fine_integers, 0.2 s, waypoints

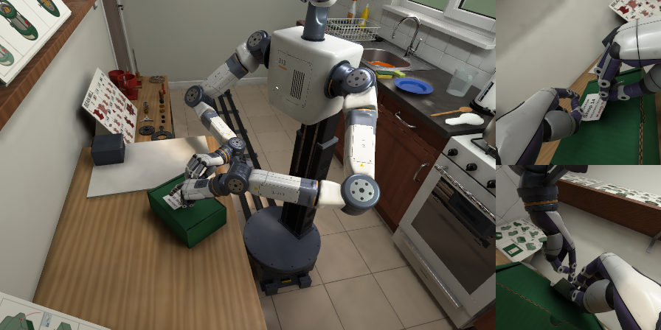R 542 -15 967, 81 11 -58, 57 5 82, 0, tips 16 43 123, 22 53 125, 3 51 125, -11 46 119, -27 49 110. L 594 45 953, 21 -24 -95, -64 70 -32, 0, tips 33 -78 94, 29 -110 122, 5 -40 64, -10 -38 59, -22 -37 54. Base. Camera 886 635 1654, -52 -57 -64, -77 64 5
54183,-1484,96723,15776,17507,9286,0,1565,4287,12322,2167,5256,12490,304,5086,12496,-1126,4601,11925,-2738,4922,10961,59399,4473,95286,-10769,27893,-4572,0,3254,-7816,9440,2899,-11004,12160,550,-4001,6415,-966,-3807,5885,-2193,-3726,5447,0,0,0

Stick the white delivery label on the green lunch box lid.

54160,-1448,96734,15780,17517,9275,0,1076,7006,10907,1888,3201,11404,531,3839,11648,-1187,4667,11955,-2744,5003,10959,59644,4171,93974,-10883,27961,-4257,0,3298,-7777,9432,2903,-11000,12163,550,-3937,6453,-969,-3814,5876,-2176,-3729,5439,2,-8,-3
